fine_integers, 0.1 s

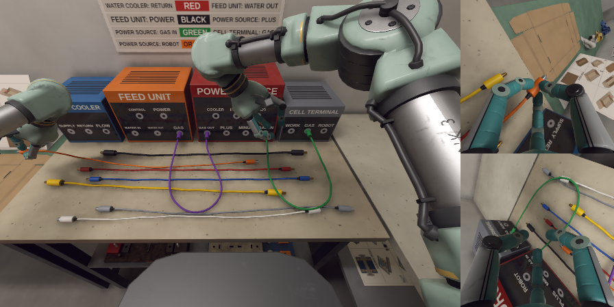R 535 -115 206, 3 -65 -76, -3 76 -65, 33, tips 0 -25 147, 21 12 147, -21 13 146. L 525 608 129, -4 72 -70, -4 70 72, 12, tips 0 12 144, 14 -7 146, -14 -7 146. Base. Head 0 45. Camera 108 3 528, 71 0 -71, 0 -100 0
53520,-11486,20586,-599,29360,-10764,3316,0,-2475,14690,2140,1240,14681,-2078,1251,14636,52536,60796,12915,839,-28790,-12144,1197,0,1152,14412,1352,-660,14570,-1379,-681,14559,0,0,0,-12,7796

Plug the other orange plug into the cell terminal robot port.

54830,-6605,18686,-873,29288,-10785,3288,0,-2478,14686,2152,1236,14677,-1994,1193,14629,51895,61263,13027,1045,-28678,-12218,20,0,1192,14433,-130,-431,13869,119,-483,13860,-1,-13,-1,-11,7793
